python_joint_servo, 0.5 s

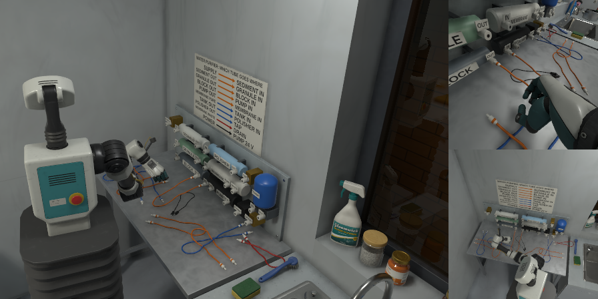R joints 30 16 68 -25 -111 148, 452 -487 898, 27 -36 -89, -89 -44 -9, 5, tips 18 32 106, 18 62 108, 6 43 74, -10 40 66, -21 39 60. Torso joints 397. Base. Camera -1331 2 1970, 81 -38 -44, -40 -91 5
arm.servo_j([0.525, 0.271, 1.182, -0.439, -1.944, 2.575])
arm.gripper.move(0.005)
arm.move_thumb(0.018, 0.032, 0.106)
arm.move_index(0.018, 0.062, 0.108)
arm.move_middle(0.006, 0.043, 0.074)
arm.move_ring(-0.010, 0.040, 0.066)
arm.move_little(-0.021, 0.039, 0.060)
torso.move(0.397)
base.move(0.000, 0.000, 0.000)

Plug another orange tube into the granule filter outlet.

arm.servo_j([0.528, 0.275, 1.175, -0.434, -1.940, 2.575])
arm.move_middle(0.006, 0.044, 0.074)
arm.move_little(-0.021, 0.039, 0.059)
base.move(0.107, 0.071, -0.179)
